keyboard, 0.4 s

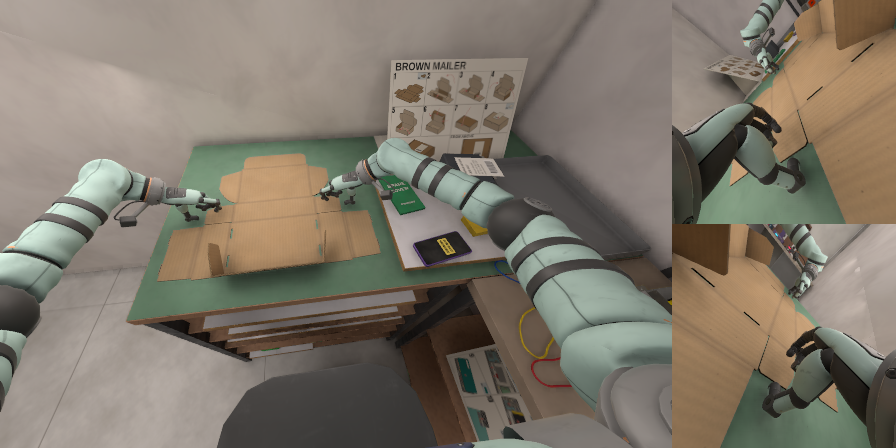R 11 492 441, -21 98 0, -98 -21 2, 29, tips 13 11 90, 13 68 92, 5 37 62. L -336 494 387, 20 98 6, -93 21 -32, 28, tips 13 -11 90, 13 -67 91, 5 -37 63. Base. Head -8 44. Camera 503, 2 80 59, 100 -2 0

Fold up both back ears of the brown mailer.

R> a2 f4 L> d2 f4 w1
